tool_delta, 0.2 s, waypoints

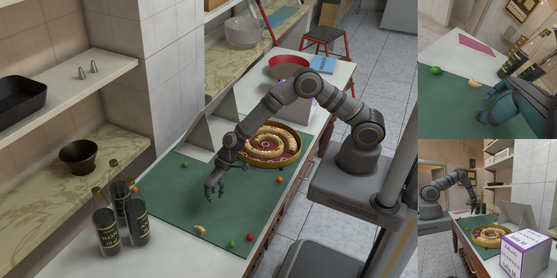R 20 956 898, 9 99 -14, -84 0 -54, 15, tips 13 20 104, 13 59 105, 5 36 62. Base. Camera 1045, 0 61 79, 100 0 0

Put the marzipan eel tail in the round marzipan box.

R536560521503502481499t500500500i500500500m500500500 B500500500
